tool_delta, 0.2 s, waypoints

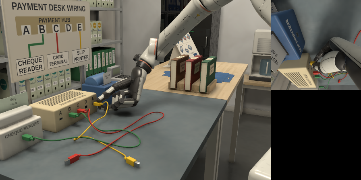R -129 306 954, -93 18 -33, 23 97 -10, 0, tips 20 65 176, 21 92 178, 10 64 89, -14 61 79, -31 59 72. Base. Camera 1223, 0 27 96, 100 0 0

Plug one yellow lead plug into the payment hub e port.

R504497507499500499500t507531486i506466487m500500500r500500500l501500500 B500500500
